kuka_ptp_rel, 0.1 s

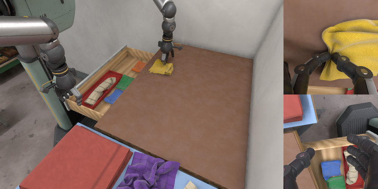R joints 105 44 -119 142 -71 -8 9, 324 -195 901, -1 -1 -100, -100 7 1, 60, tips 0 -39 145, 23 38 147, 0 38 147, -23 38 146. L joints 96 50 -124 88 -61 5 -140, 541 372 821, 0 0 -100, 3 -100 0, 0, tips 0 10 145, 23 -89 140, 0 -7 147, -23 -90 140. Torso joints 741. Base. Camera 844 -506 1429, -34 63 -70, 89 46 -2

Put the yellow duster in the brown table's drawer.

R: GRIP(60.3)
L: PTP_REL {A1 0.51, A2 0.15, A3 0.16, A4 0.37, A5 -0.54, A6 0.12, A7 0.14}
L: SET_index({index_x 0.0, index_y 1.1, index_z 0.8})
